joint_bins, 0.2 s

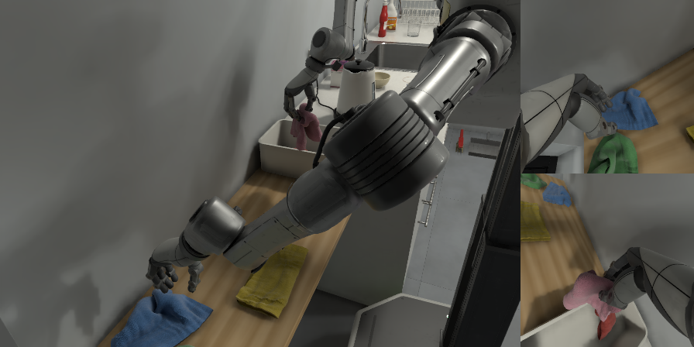R joints 102 55 -138 132 13 -35 108, 500 -129 269, -10 -7 -99, 82 56 -12, 12, tips 16 37 133, 24 64 135, 6 66 135, -11 65 131. L joints 35 90 -83 100 11 -14 89, 550 551 183, 3 0 -100, -100 -1 -3, 31, tips 15 -27 134, 25 -75 135, 6 -74 135, -11 -75 131. Torso joints 926. Camera 139 1014 818, 35 -77 -54, -92 -38 -6

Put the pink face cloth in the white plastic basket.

121 140 135 135 142 116 120 0 128 128 128 128 128 128 128 128 128 128 128 128 128 128 128 128 128 128 128 76 128 128 128 128 128 128 128 128 128 128 128 128 128
